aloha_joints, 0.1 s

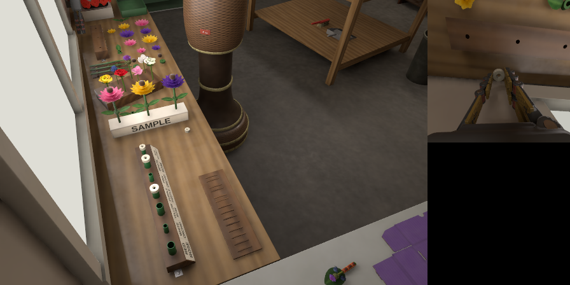R joints 68 58 22 49 4 44 -27, 340 -735 952, 8 -8 -99, 70 72 0, 29. Torso joints 419. Base. Camera 1712 512 1772, -65 -20 -73, -30 96 0
[1.188, 1.012, 0.390, 0.862, 0.066, 0.768, -0.463, 0.22, 0.419, 0.000, 0.000, 0.000]

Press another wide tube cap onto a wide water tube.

[1.158, 0.834, 0.437, 1.002, 0.076, 0.774, -0.544, 0.16, 0.419, 0.000, 0.000, 0.000]
